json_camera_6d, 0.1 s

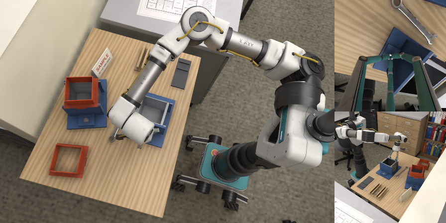R -95 99 960, -4 16 99, 29 -94 16, 7, tips 0 -8 200, 9 5 200, -9 6 200. Base. Camera 987, 10 -35 -93
{"arm": {"position": [-0.095, 0.099, 0.960], "rotation": [-0.957, -0.288, 0.012, 0.286, -0.944, 0.163], "gripper": 0.007, "thumb": [0.000, -0.008, 0.200], "index": [0.009, 0.005, 0.200], "middle": [-0.009, 0.006, 0.200]}, "base": [0.000, 0.000, 0.000]}

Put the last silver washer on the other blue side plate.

{"arm": {"position": [-0.096, 0.102, 0.965], "rotation": [-0.957, -0.290, 0.013, 0.288, -0.944, 0.163], "gripper": 0.000, "thumb": [0.000, 0.000, 0.197], "index": [0.000, 0.000, 0.196], "middle": [-0.001, 0.000, 0.196]}, "base": [0.000, 0.000, 0.000]}
